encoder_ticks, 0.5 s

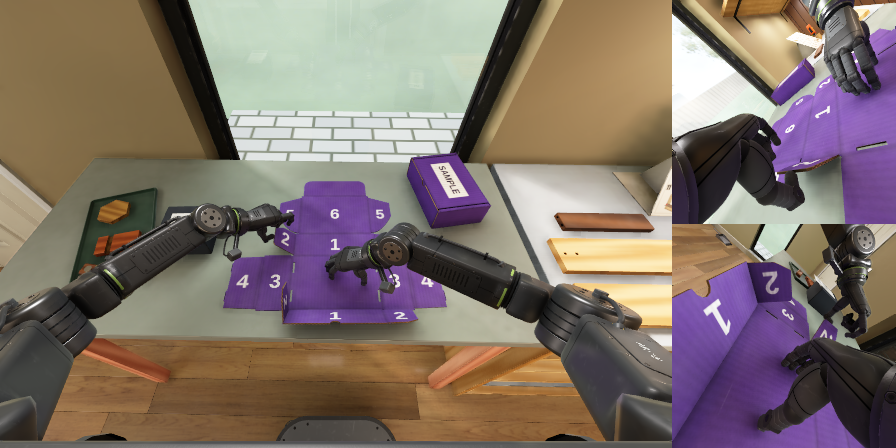R joints 42 31 -72 89 67 -46 -29, 456 -25 874, 1 1 -100, 25 97 1, 68, tips 12 -2 104, 17 77 106, 3 81 105, -10 81 102, -23 81 90. L joints 40 40 -60 75 104 -30 -61, 573 145 914, 22 -27 -94, -50 80 -34, 25, tips 14 -15 89, 13 -67 91, 6 -37 62, -8 -33 55, -18 -33 50. Torso joints 856. Base. Head 0 52. Camera 123 4 1520, 62 0 -79, 0 -100 0
2522,2402,1234,3061,2814,1528,1716,68,12,-2,104,17,77,106,3,81,105,-10,81,102,-23,81,90,2508,2507,1361,2905,3230,1709,1352,25,14,-15,89,13,-67,91,6,-37,62,-8,-33,55,-18,-33,50,856,0,0,2048,2048,2640

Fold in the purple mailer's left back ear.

2519,2395,1228,3044,2809,1530,1712,69,12,-1,105,18,80,106,3,80,105,-10,81,102,-23,82,90,2562,2412,1329,2828,3254,1648,1404,26,17,-12,89,13,-67,91,6,-37,62,-8,-33,55,-18,-33,50,855,0,0,2047,2048,2640
